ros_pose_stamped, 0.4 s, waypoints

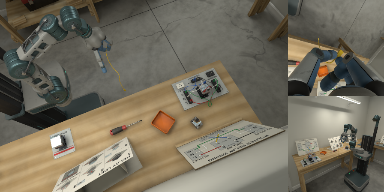R 497 -91 1194, 30 4 -95, 91 -32 27, 1, tips 0 -9 157, -24 0 99, 0 10 155, -127 0 135. Base. Camera 519 -735 1996, 7 38 -92, 93 -36 -7
pose: {position: {x: 0.4966, y: -0.0912, z: 1.1938}, orientation: {x: 0.802, y: 0.577, z: 0.135, w: 0.073}}
gripper: {position: 0.0005}
thumb: {thumb_x: 0.0000, thumb_y: -0.0091, thumb_z: 0.1573}
index: {index_x: -0.0239, index_y: 0.0000, index_z: 0.0990}
middle: {middle_x: 0.0000, middle_y: 0.0105, middle_z: 0.1555}
ring: {ring_x: -0.1266, ring_y: 0.0000, ring_z: 0.1353}
base: {forward: 0.0000, left: 0.0000, turn_left: 0.000}

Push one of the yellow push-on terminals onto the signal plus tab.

gripper: {position: 0.0003}
thumb: {thumb_x: 0.0000, thumb_y: 0.0011, thumb_z: 0.1519}
index: {index_x: -0.0241, index_y: 0.0000, index_z: 0.0990}
middle: {middle_x: 0.0000, middle_y: -0.0006, middle_z: 0.1494}
ring: {ring_x: -0.1272, ring_y: 0.0000, ring_z: 0.1347}
base: {forward: -0.0001, left: 0.0000, turn_left: 0.000}
